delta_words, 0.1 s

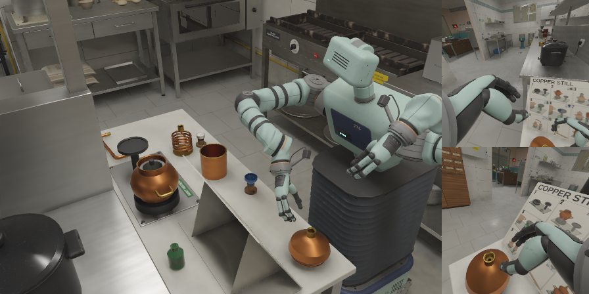R 189 767 840, 48 83 -30, -54 1 -84, 44, tips 13 11 104, 18 68 105, 4 67 105. L 295 547 750, -58 76 28, 43 0 90, 27, tips 12 -20 104, 17 -59 105, 3 -60 105. Base. Camera 927, -2 54 84, 100 3 0

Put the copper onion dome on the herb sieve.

R right 9 down 6 near 6 tipnear 1 ccw 1 open 1t500500500i500500500 L right 0t499500500m500500500 B500500500
